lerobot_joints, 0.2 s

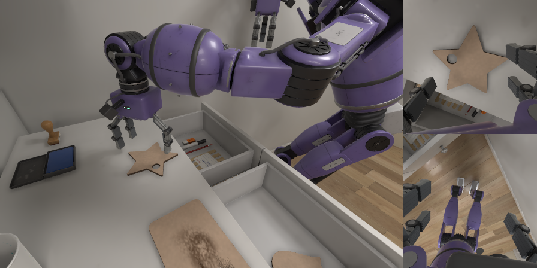R joints 167 55 -108 133 129 -61 92, 333 17 1110, 0 0 -100, 0 -100 0, 128. L joints 60 77 -22 71 77 -95 -91, 600 525 917, 0 1 -100, 100 -7 0, 120. Torso joints 424. Camera 339 881 1242, 23 -79 -57, -96 -27 0
{"right_j1.pos": 166.6, "right_j2.pos": 54.7, "right_j3.pos": -107.6, "right_j4.pos": 133.1, "right_j5.pos": 128.8, "right_j6.pos": -61.3, "right_j7.pos": 92.5, "right_grip.pos": 100, "left_j1.pos": 60.1, "left_j2.pos": 77.5, "left_j3.pos": -22.0, "left_j4.pos": 71.2, "left_j5.pos": 76.9, "left_j6.pos": -94.9, "left_j7.pos": -90.7, "left_grip.pos": 94, "t1.pos": 423.8}

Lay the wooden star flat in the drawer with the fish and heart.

{"right_j1.pos": 166.6, "right_j2.pos": 54.7, "right_j3.pos": -107.6, "right_j4.pos": 133.1, "right_j5.pos": 128.8, "right_j6.pos": -61.2, "right_j7.pos": 92.4, "right_grip.pos": 100, "left_j1.pos": 60.2, "left_j2.pos": 77.2, "left_j3.pos": -22.0, "left_j4.pos": 71.5, "left_j5.pos": 76.9, "left_j6.pos": -95.0, "left_j7.pos": -90.5, "left_grip.pos": 94, "t1.pos": 423.8}
